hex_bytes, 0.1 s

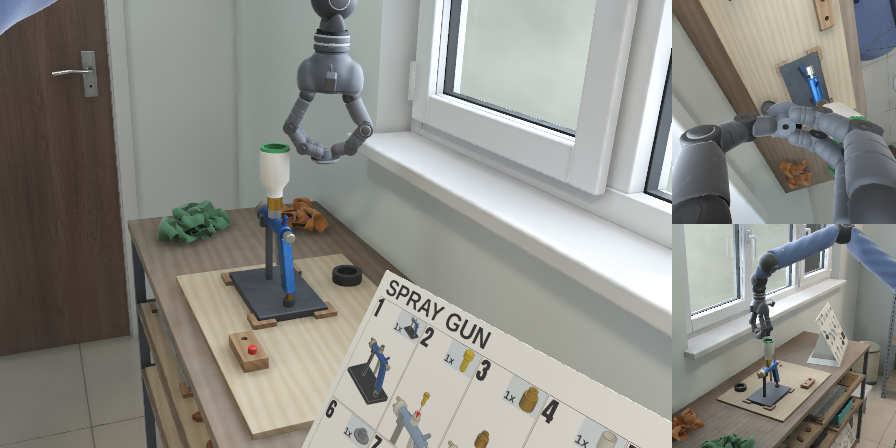R -7 313 1178, -2 100 1, -100 -2 5, 11, tips 0 -19 158, 15 14 160, -15 15 160. Camera 603, 1 35 94, 100 -3 0

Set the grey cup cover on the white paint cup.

7D98AE76D7F8805711FFF800800800800800800800800800
